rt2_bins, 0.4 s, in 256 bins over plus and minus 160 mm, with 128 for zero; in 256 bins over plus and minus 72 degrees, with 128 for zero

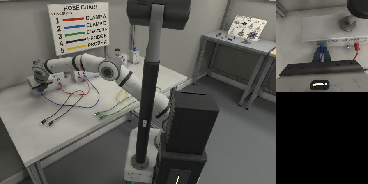R 237 779 909, 35 41 -84, 76 -65 0, 12. Base. Camera -629 168 1513, 84 3 -54, 8 -99 7

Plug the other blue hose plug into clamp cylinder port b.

0 128 128 128 128 129 128 191 128 128 128
